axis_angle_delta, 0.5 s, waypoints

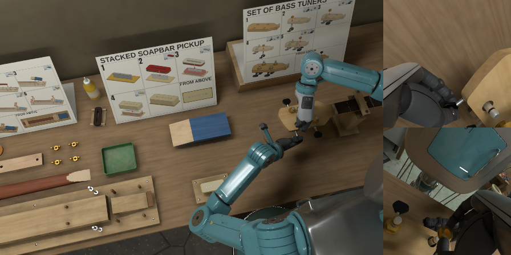R 418 -3 186, 0 0 -100, -96 28 0, 8, tips 17 30 107, 18 62 108, 6 43 68. L 372 -4 124, 20 -98 -7, -6 -8 99, 0, tips 15 -39 124, 24 -55 125, 6 -54 125. Base. Camera 55 451 1273, 36 -7 -93, -20 -98 0

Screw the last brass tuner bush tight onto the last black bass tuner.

right rotation: -0.01 -0.01 1.00 0.5; gripper: 0.0; thumb: 0.0 0.3 -0.2; index: 0.0 -0.4 -0.2; middle: 0.0 0.0 0.0
left position: 0.0 0.1 0.8; rotation: -0.07 0.43 -0.90 0.9; gripper: 0.0; thumb: -0.1 -1.3 -0.5; index: -0.2 0.8 -0.3; middle: -0.1 0.7 -0.4
